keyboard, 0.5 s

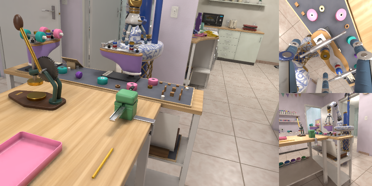R -21 223 1283, 0 100 -1, -98 0 -19, 142, tips 0 -80 147, 69 40 147, -69 40 147. Base. Camera 1246, 4 39 92, 100 -10 0

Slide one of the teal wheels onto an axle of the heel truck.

> a41 r27 s4 i4 q13 j3 x21 thumb 0 15 0 index -13 -7 0 middle 11 -7 0
